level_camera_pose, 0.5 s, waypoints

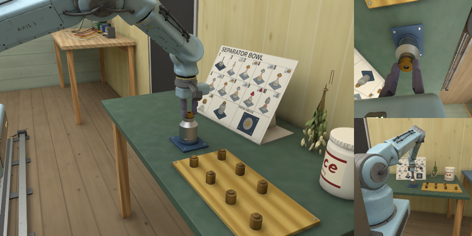R 29 345 887, 0 100 0, -85 0 -52, 27. Base. Camera 449, 0 38 93, 100 0 0
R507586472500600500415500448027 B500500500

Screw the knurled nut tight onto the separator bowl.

R507586474500600500401500516017
